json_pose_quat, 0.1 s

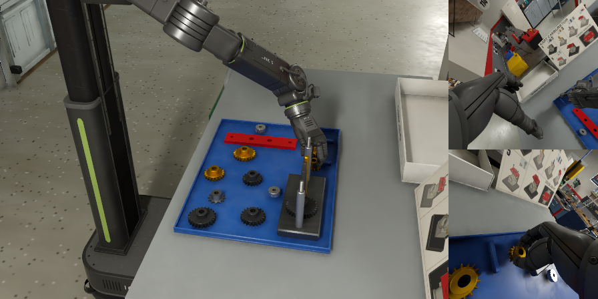R 610 -281 46, 3 -3 -100, 64 -77 4, 17, tips 13 24 104, 20 54 105, 5 54 105, -8 34 48, -18 34 43. L 501 -102 486, 0 0 -100, -100 0 0, 81, tips 13 10 103, 18 -89 104, 3 -90 105, -11 -90 102, -24 -88 86. Base. Camera 644 -1302 797, -20 79 -58, 98 22 -4
{"right": {"position": [0.610, -0.281, 0.046], "rotation": [0.019, 0.941, 0.339, 0.009], "gripper": 0.017, "thumb": [0.013, 0.024, 0.104], "index": [0.020, 0.054, 0.105], "middle": [0.005, 0.054, 0.105], "ring": [-0.008, 0.034, 0.048], "little": [-0.018, 0.034, 0.043]}, "left": {"position": [0.501, -0.102, 0.486], "rotation": [0.000, 0.707, -0.707, -0.002], "gripper": 0.081, "thumb": [0.013, 0.010, 0.103], "index": [0.018, -0.089, 0.104], "middle": [0.003, -0.090, 0.105], "ring": [-0.011, -0.090, 0.102], "little": [-0.024, -0.088, 0.086]}, "base": [0.000, 0.000, 0.000]}

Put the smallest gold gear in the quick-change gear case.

{"right": {"position": [0.609, -0.281, 0.089], "rotation": [0.019, 0.941, 0.339, 0.008], "gripper": 0.003, "thumb": [0.014, 0.039, 0.100], "index": [0.019, 0.046, 0.102], "middle": [0.005, 0.046, 0.102], "ring": [-0.009, 0.035, 0.047], "little": [-0.018, 0.034, 0.044]}, "left": {"position": [0.500, -0.102, 0.486]}}
